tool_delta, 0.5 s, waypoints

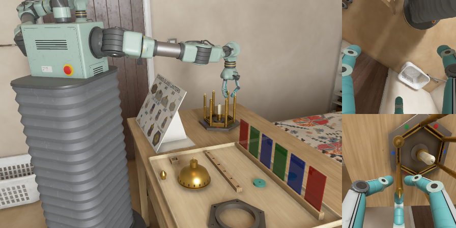R 296 442 1432, -2 100 1, -97 -2 26, 24, tips 0 -20 147, 17 10 146, -18 10 146. L -492 167 1590, 0 100 0, -11 0 -99, 142, tips 0 82 147, 71 -41 147, -71 -41 147. Base. Camera 1371, -1 35 93, 100 4 0

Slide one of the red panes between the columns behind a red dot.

R517497449500500497499t500500500i501500500m501500500 L500500500 B500500500
